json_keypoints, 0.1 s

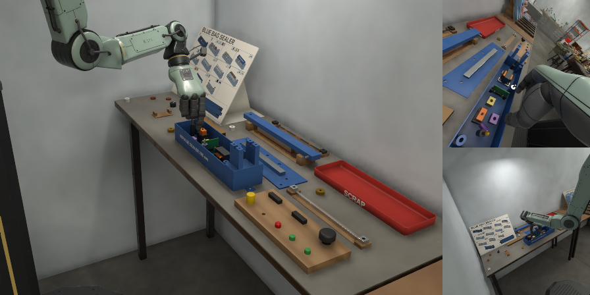R 478 8 111, 2 4 -100, -17 -98 -4, 40, tips 19 16 149, 20 97 150, 8 52 89, -14 48 80. Base. Camera -225 -1154 671, 51 74 -43, 83 -56 2
{"arm": {"points": [475.7, 3.4, 230.7, 482.9, 38.0, 112.1, 472.5, -21.0, 109.5], "thumb": [19.4, 15.6, 149.1], "index": [19.6, 96.9, 150.1], "middle": [7.8, 52.3, 89.3], "ring": [-13.6, 48.5, 79.7]}, "base": [0.0, 0.0, 0.000]}

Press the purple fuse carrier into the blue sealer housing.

{"arm": {"points": [471.0, 0.6, 227.3, 481.5, 44.0, 109.8, 465.0, -28.8, 105.3], "thumb": [19.4, 4.1, 149.1], "index": [19.5, 108.0, 150.1], "middle": [7.8, 52.2, 88.5], "ring": [-13.6, 48.8, 79.2]}}
